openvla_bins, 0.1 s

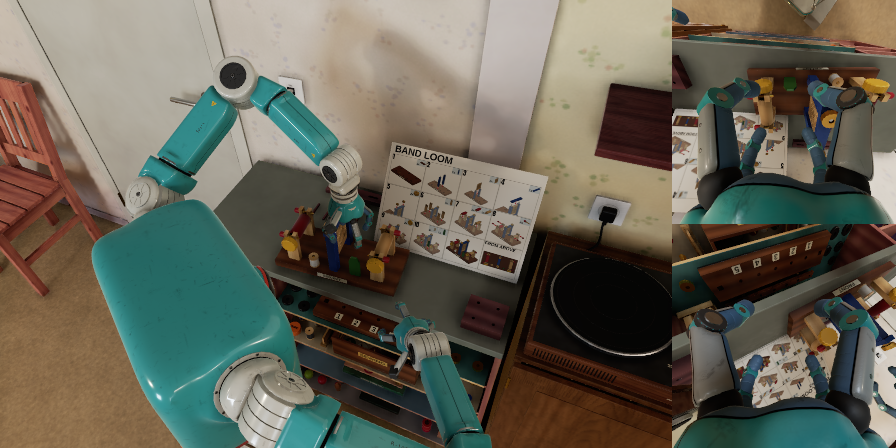R 160 245 1182, -10 -1 99, -22 -97 -4, 83, tips 0 -48 123, 49 0 123, 0 48 123, -48 0 123. L 33 21 1201, 10 67 73, -92 35 -19, 69, tips 0 42 123, 41 0 123, 0 -41 123, -41 0 124. Base. Camera 1125, -8 -69 -72

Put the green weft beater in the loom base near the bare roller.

128 128 128 128 128 128 169 128 128 128 128 128 128 128 128 128 128 128 128 124 116 115 128 128 128 143 128 128 128 128 128 128 128 128 128 128 128 128 128 128 128
